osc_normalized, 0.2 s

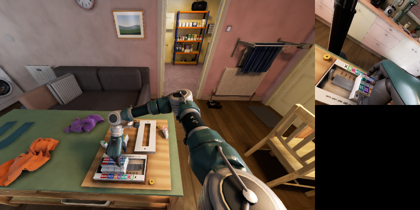R 442 -78 923, -5 -5 -100, -68 73 0, 39, tips 15 9 124, 15 83 125, 7 43 71, -10 41 61, -22 39 55. Base. Camera 121 -57 1491, 61 -49 -62, -63 -78 0

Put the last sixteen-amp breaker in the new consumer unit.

[0.119, -0.081, 0.064, -0.001, 0.000, -0.361, 0.17, 0.000, 0.000, 0.000, 0.000, 0.000, 0.000, 0.000, 0.000, 0.000, 0.000, -0.007, 0.009, 0.000, 0.006, 0.014, 0.000, 0.000, 0.000]
